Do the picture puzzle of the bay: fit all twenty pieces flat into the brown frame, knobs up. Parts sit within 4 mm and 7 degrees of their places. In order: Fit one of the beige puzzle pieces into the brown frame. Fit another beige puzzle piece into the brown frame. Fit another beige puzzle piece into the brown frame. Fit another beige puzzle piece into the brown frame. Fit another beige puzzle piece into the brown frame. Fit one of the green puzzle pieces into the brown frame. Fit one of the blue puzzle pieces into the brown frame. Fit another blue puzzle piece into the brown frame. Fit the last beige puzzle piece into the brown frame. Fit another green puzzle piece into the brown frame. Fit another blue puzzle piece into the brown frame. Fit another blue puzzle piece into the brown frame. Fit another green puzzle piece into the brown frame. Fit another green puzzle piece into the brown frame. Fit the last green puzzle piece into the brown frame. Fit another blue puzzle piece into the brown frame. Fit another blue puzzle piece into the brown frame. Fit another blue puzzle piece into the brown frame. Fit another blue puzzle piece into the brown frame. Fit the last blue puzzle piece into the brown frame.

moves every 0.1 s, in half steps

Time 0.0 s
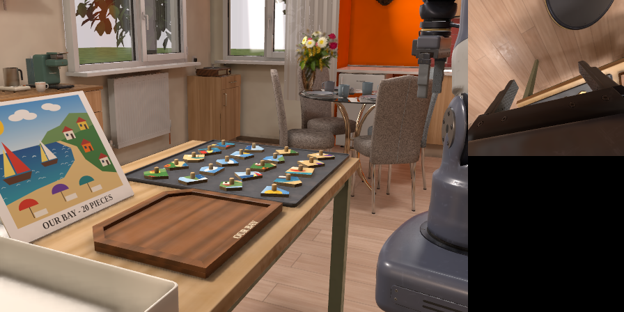C514 R612535524500600501441501419110e598448446

hold
B501498501
B505491502
B510482505
B515474508
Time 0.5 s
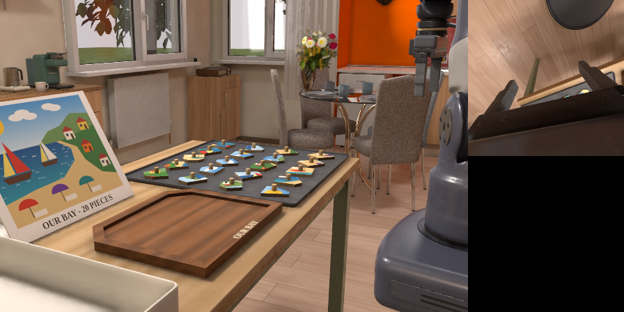C514 R611535530500600501442501419110e598448450

B520466510
B524460511
B527454513
B530448515
B532444516
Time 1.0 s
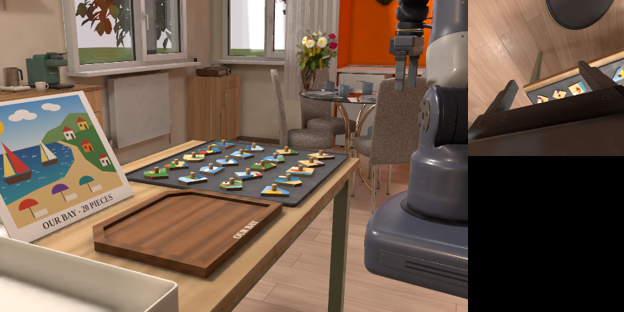C514 R609535559500600501446501416110e599448476

B533443516
B534443516
B535442516
B533445516
B531447516
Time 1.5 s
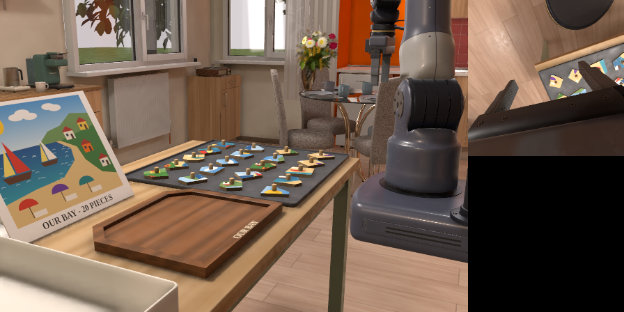C514 R603535595500600501451501413110e599448512

B528451514
B525457512
B522463510
B517471508
B512479506
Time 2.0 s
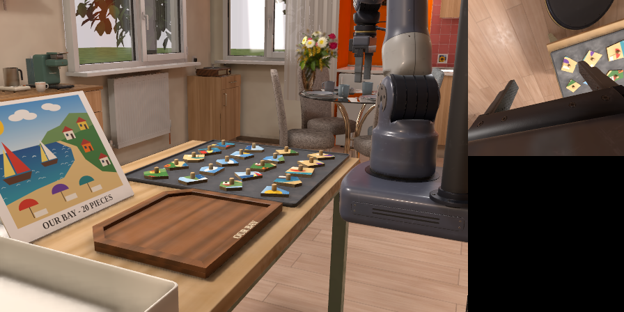C514 R598536619500600501455501411110e597448537

B507487504
hold
R500498496
hold
hold
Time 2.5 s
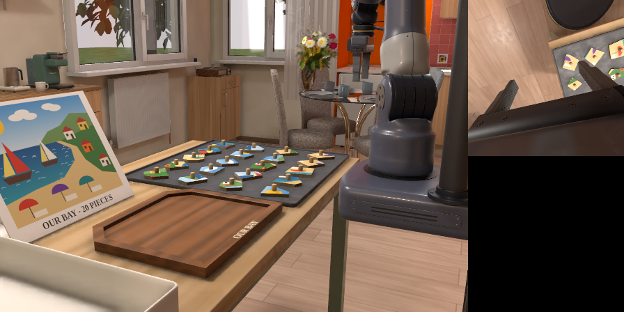C514 R597535621500600501455501411110e597448541

R490506492500496500460
R477512479500492500460
R460524460500486500460
R447534445500480500460
R431542432500474500460
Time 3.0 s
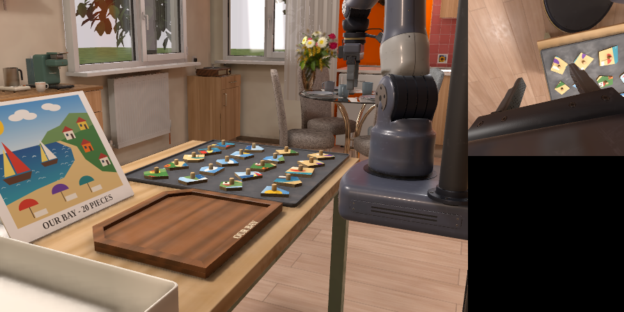C514 R587542611500600501467501406075e595447536

R424548426500470500460
R420554422500470500460
R422558424500470502468
R422560424498470502500
R424562426498472500500
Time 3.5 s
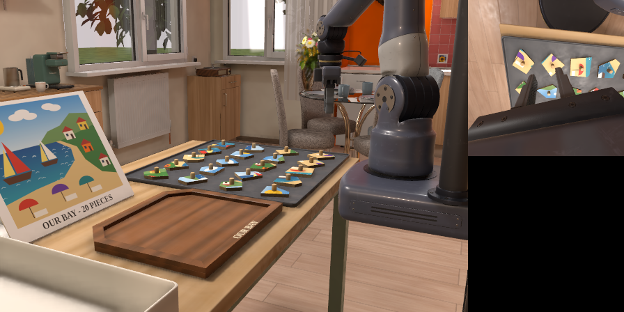C514 R566558590501600500495500400031e592446529

R426566428500472500500
R429570430500472502500
R435572437498476502500
R443576445498480502500
R456572460500484502500
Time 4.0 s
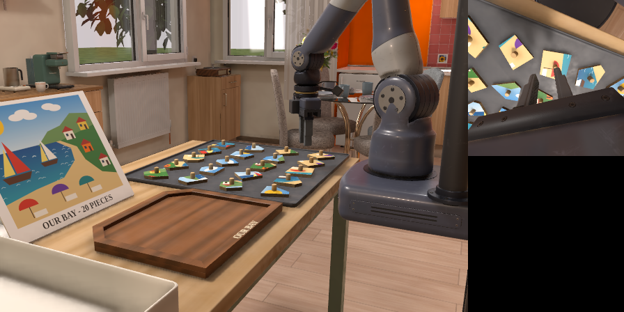C514 R548578573501600500518500402030e581448537

R471564473500490502500
R485548487500494502500
R494530496
R500516498
hold
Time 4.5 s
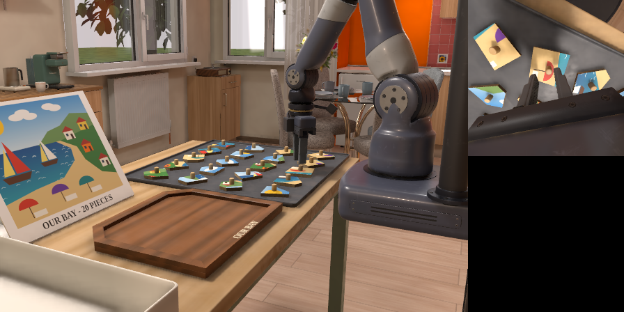C514 R545587570500600500522500402030e571453544

hold
R500498500
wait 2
R502506496
R504514492498500500500
R504518492
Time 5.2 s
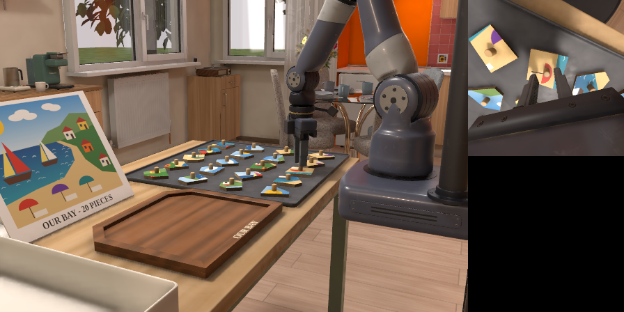C514 R545589569500600500522500402030e570453545

R502518498
R500514500
R500510500
hold
hold
R502500500500500500470
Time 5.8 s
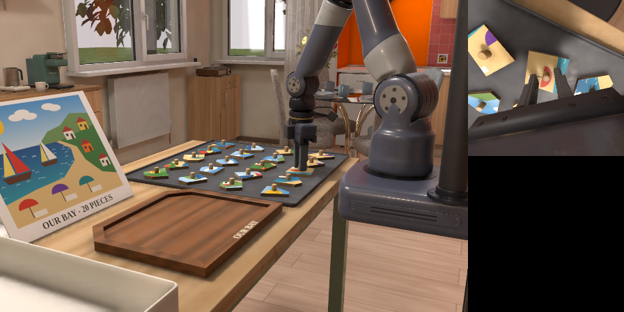C514 R545592569500600500522500402030e567455547

hold
hold
hold
hold
hold
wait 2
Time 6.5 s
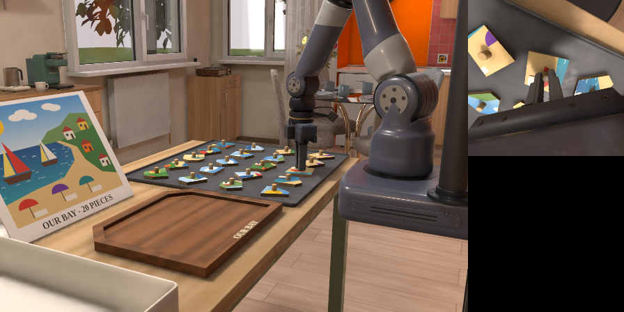C514 R545592569500600500522500402011e567455547

R500482500
R498464496
R489446475500508500500
R476440451500520500500
R460456420500532500500
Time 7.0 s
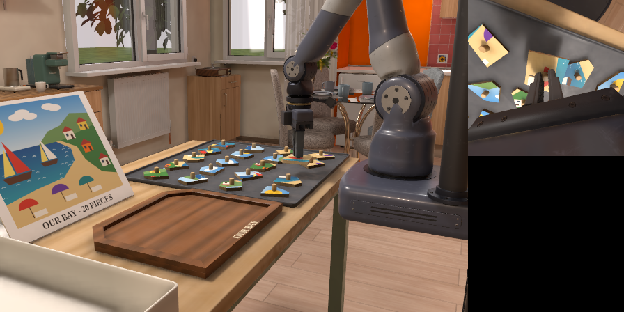C514 R542582563500600500515500401011e575450537

R449480395500540500500
R444494385500544500500
R442498383498546500500
R442500383498546500500
R444502383498546500500
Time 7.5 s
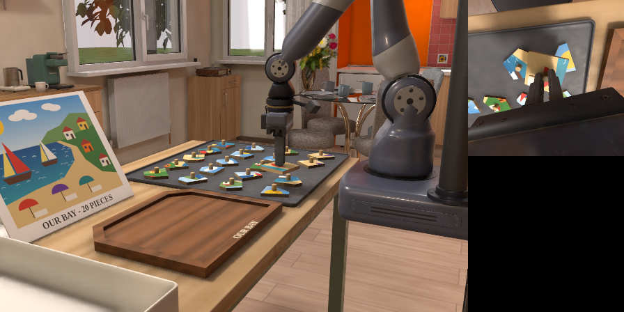C514 R526579529501600501469501405011e571449523

R444502385498546502500
R442500385498546502500
R442500381498546502500
R442502383498546500500
R442502383498546500500
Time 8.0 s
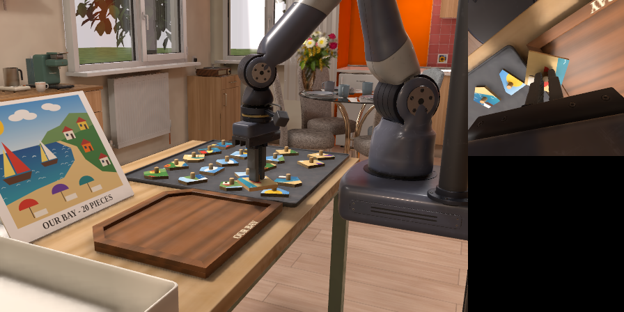C514 R511579500500600501435501424011e561453511

R442500385498546502500
R440500383500546502500
R442502385500544500500
R442502383498546500500
R442500383498546502500
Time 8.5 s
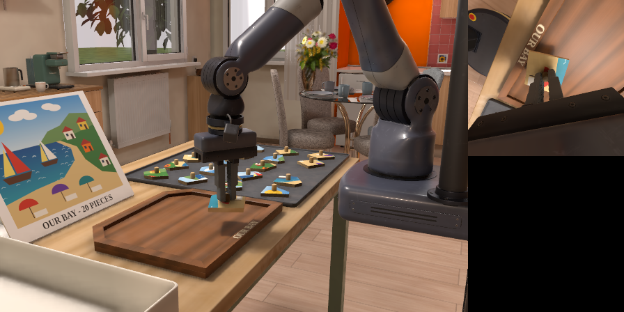C514 R493579465500600501407501462011e550462495

R444500387498544502500
R447502393500542500500
R455510408500536500500
R465518432498528502500
R482524465498514502500
